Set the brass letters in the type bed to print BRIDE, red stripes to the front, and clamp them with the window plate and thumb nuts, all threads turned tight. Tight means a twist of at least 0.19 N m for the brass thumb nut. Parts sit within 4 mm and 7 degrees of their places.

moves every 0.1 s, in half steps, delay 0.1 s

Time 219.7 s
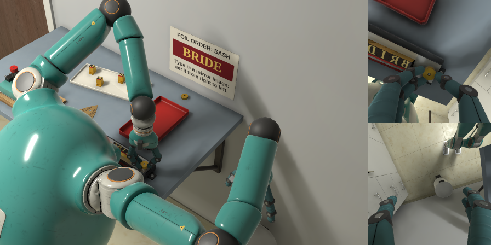C543 R549749442500600500440500580126t500425646i512574647m488574647e521706374 L477792509500600499590500457016t500518646i512482647m488487647e455688563

L501500503498608499500e499518519
L501500503498608499500
L502498501499606497500
L502498501499592497500
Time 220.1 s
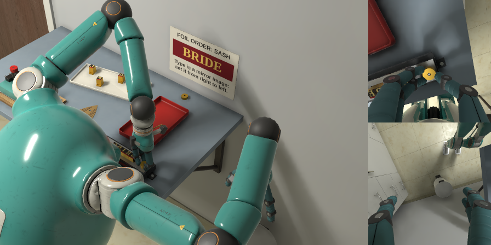C543 R549749442500600500440500580126t500425646i512574647m488574647e521706374 L476792509500600500532500405016t500518646i512482647m488487647e455693567

L502498501498570499500e498510510
L503498499500540500500
hold
hold
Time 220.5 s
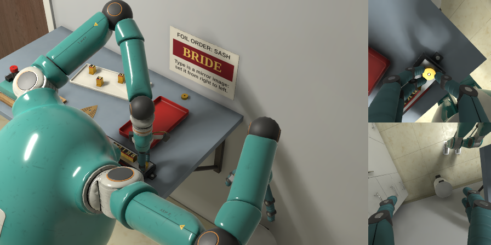C543 R549749442500600500440500580126t500425646i512574647m488574647e521706374 L476792509500600500499500400016t500518646i512482647m488487647e455694568

hold
L504494499498496499500t500495498i500505498m500502499
L506490500498492499500t500499500i500501500m500501500
L506486500501492498500t500501500i500499500m500499500
L506484500501494498500
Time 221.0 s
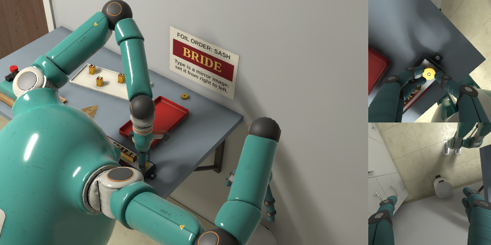C543 R549749442500600500440500580126t500425646i512574647m488574647e521706374 L476791509500600500502500400017t500518646i512482647m488486647e454693568

L503482503500496500500t500502500i500498500m500498500
L504476512500496500500t500509500i500491500m500488500
L513478539500486500500t500509500m500487500
L524484568500470500500m500490500
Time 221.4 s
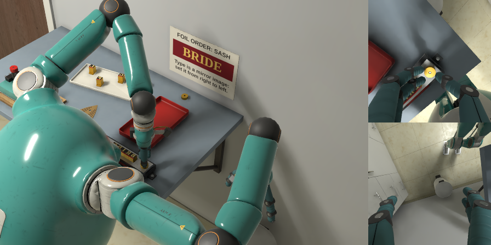C543 R549749442499600500440499580126t500425646i512574647m488574647e521706374 L478786511500600500506500400028t500524646i512477647m488480647e450691572

L529492589499440502500e449498545
L533498597500412500500e452498538
L532500593502400501500e460496528
L529498585502396501500
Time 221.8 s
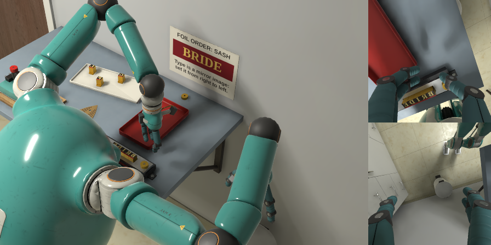C543 R549749442500600500440499580126t500425646i512574647m488574647e521707374 L484785531500600499554499416038t500528646i512473647m488473647e440691581

L527500582502396501500
L529500583502396501500
L529502583502396501500e484498509
L529502583502396501500e488494504
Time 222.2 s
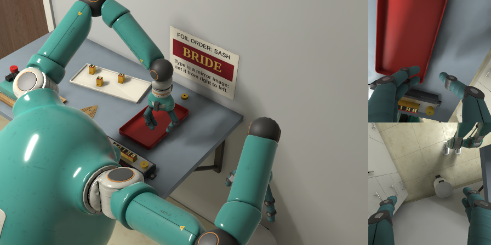C543 R549749442500600500440499580126t500425646i512574647m488574647e521706374 L490785549500600499598500480038t500528646i512473647m488473647e435691584

L529500583502396501500
L527500582502396501500
L529500583502396501500
L529500583502396501500
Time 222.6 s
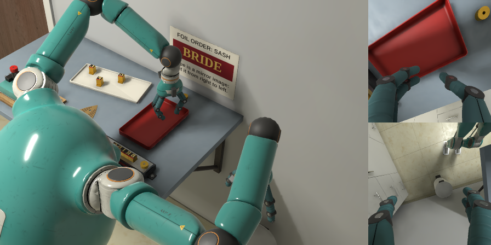C543 R549749442499600500440500580126t500425646i512574647m488574647e521706374 L497785570500600499577501564038t500528646i512473647m488473647e433692585

L527500582502396501500e513502494
L530500581502396501500e513512498
L532502586500396500500e516530508
L530510592500402500500e523538508
